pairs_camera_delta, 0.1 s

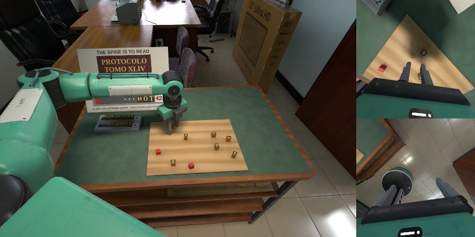R 523 152 238, 0 71 71, 91 30 -30, 110. L -22 31 731, 0 71 70, 81 -42 42, 26. Base. Head 25 45. Camera 601, 0 -71 -71

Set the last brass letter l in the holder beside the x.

R: position x=+0 y=+0 z=+0 rotation rx=+0.1 ry=+0.0 rz=+0.0 | L: position x=+63 y=+7 z=-6 rotation rx=+0.0 ry=+8.8 rz=+8.9 grip=-1 | base forward=+0 left=+0 turn_left=+0.0
